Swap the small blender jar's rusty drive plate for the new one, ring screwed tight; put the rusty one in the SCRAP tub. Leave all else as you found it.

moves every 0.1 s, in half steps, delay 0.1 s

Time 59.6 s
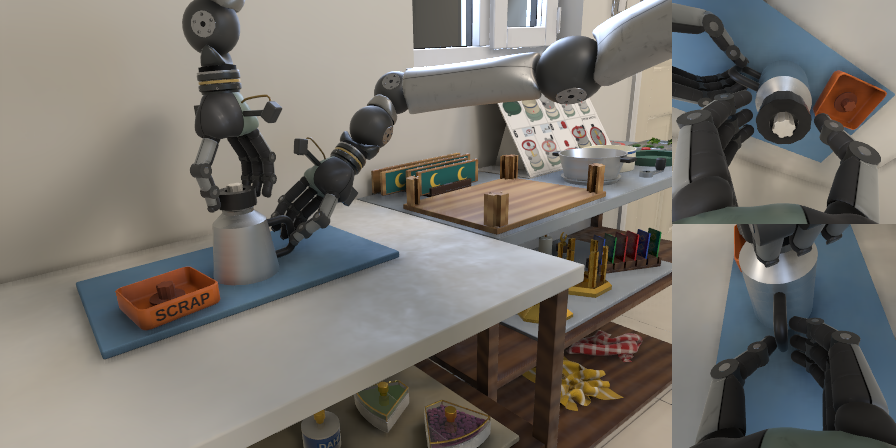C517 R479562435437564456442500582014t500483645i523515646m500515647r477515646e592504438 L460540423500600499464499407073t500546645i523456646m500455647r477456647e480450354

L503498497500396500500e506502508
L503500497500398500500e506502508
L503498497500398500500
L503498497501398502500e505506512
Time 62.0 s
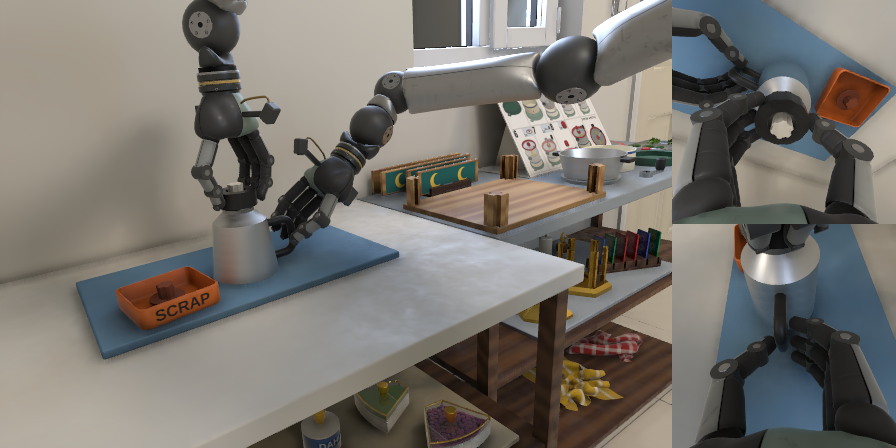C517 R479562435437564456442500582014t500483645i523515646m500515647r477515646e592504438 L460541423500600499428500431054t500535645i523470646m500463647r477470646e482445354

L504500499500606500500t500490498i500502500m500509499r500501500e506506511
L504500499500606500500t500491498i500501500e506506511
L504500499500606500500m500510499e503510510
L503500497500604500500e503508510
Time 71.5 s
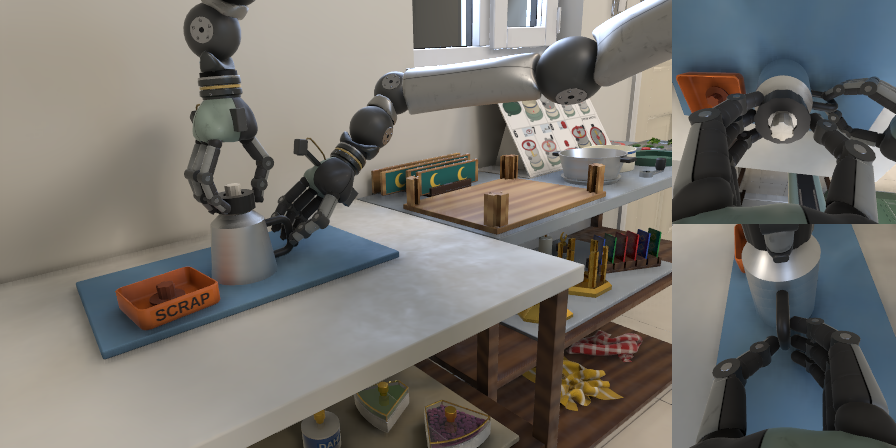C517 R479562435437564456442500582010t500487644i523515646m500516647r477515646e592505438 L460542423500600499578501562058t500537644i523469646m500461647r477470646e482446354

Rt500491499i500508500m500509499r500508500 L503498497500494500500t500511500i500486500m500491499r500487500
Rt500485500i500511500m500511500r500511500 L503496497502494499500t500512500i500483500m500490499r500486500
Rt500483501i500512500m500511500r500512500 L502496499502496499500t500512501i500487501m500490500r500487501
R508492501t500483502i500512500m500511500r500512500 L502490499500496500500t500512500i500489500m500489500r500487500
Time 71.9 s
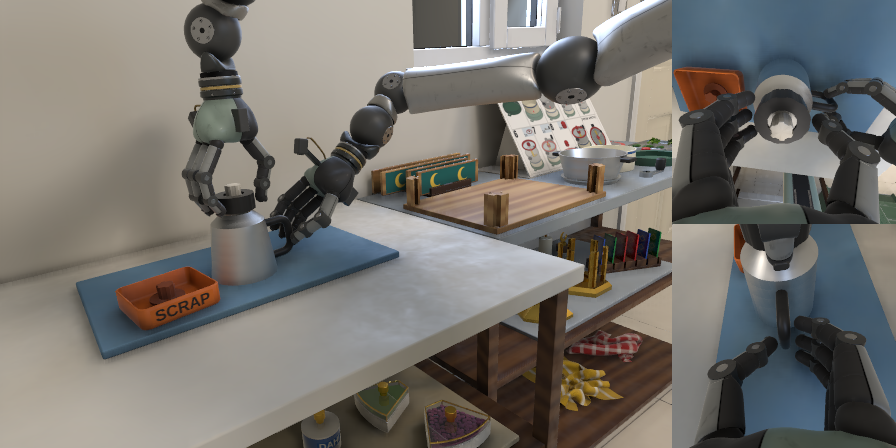C517 R479562436437564456443500582028t500478643i523524646m500525646r477524646e592505438 L461542423501600499576500565077t500546645i523454646m500452646r477457646e482446354

R515486506t500485501i500512500m500511500r500512500 L503478497t500510500i500492500m500491500r500490500
R525478511t500489501i500509500m500509500r500509500 L505460496503500503500m500495500
R531468516 L506448492508500506500m500499500
R532458517 L513444479519500513500m500501500r500498500e461474431
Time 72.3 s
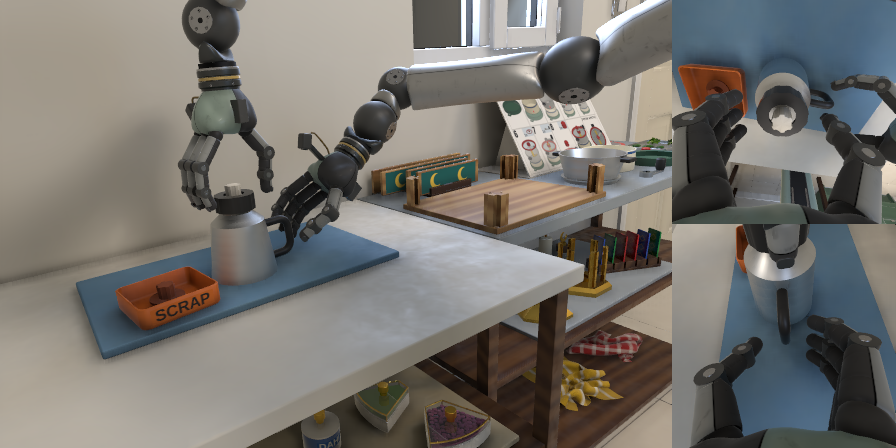C517 R482558438437565456443500582056t500463645i523536647m500536647r477536647e597505442 L461536423499600500575500566096t500556645i523445646m500442647r477445646e481442350

R534450519 L520440468528500521500t500501500m500502500e444480395
R532448517e525478524 L523442462532500523500
R532446520 L526444463532500523500
R528458515 L524458470524500516500
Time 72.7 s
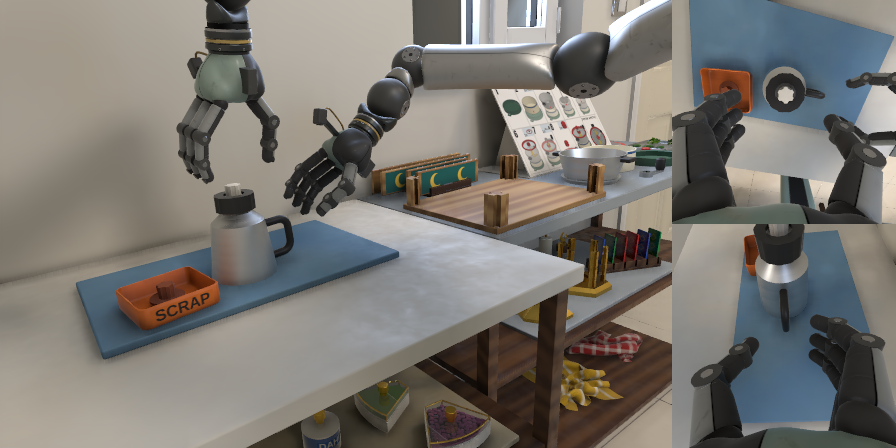C517 R489548442437565456443500582059t500461645i523538647m500538647r477538647e603501447 L464524416485597521575497566096t500557645i523445646m500444647r477444646e470436327

R520472512 L519472482515502508500
R511486507 L509486492505502503500
L503494497501500502500
hold
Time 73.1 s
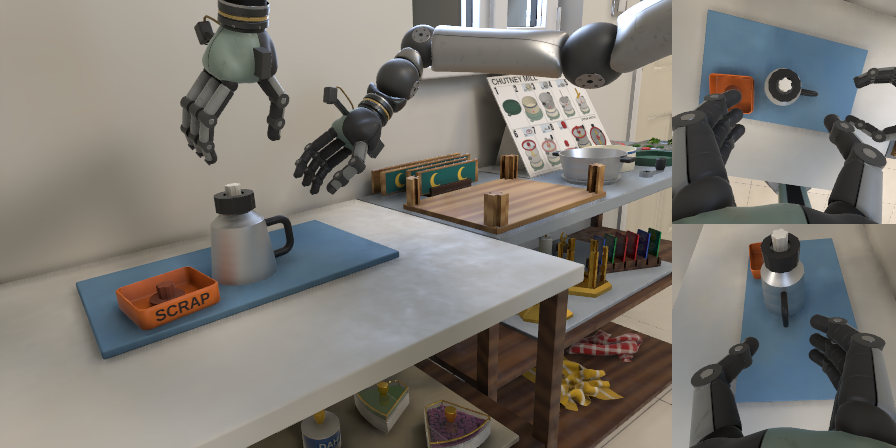C517 R492543445437564456443500582059t500461645i523538647m500538647r477538647e605500448 L467519413479593531576496565096t500558645i523445646m500444647r477444646e469435320

hold
hold
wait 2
R502500499
hold
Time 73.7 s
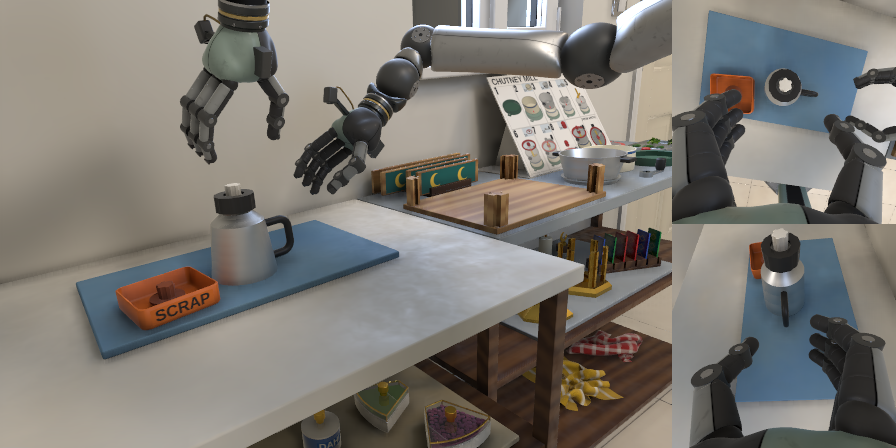C517 R492543445437564456443500582059t500461645i523538647m500538647r477538647e605500448 L467519413479593531576496565096t500558645i523445646m500444647r477444646e469435320

hold
hold
hold
hold
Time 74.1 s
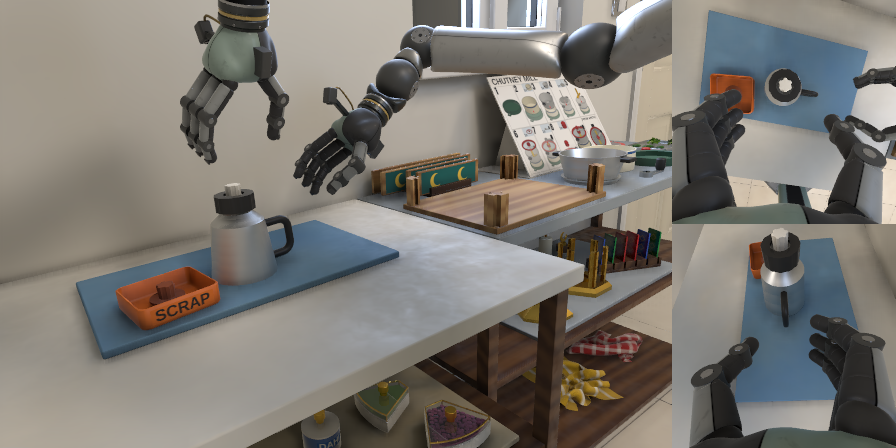C517 R492543444437564456443500582059t500461645i523538647m500538647r477538647e605500448 L467519413479593531576496565096t500558645i523445646m500444647r477444646e469435320

hold
hold
hold
hold
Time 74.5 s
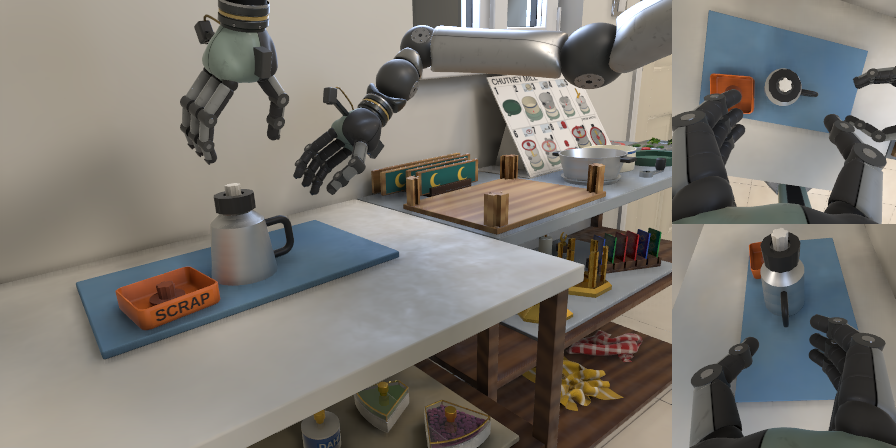C517 R492543444437564456443500582059t500461645i523538647m500538647r477538647e605500448 L467519413479593531576496565096t500558645i523445646m500444647r477444646e469435320

done
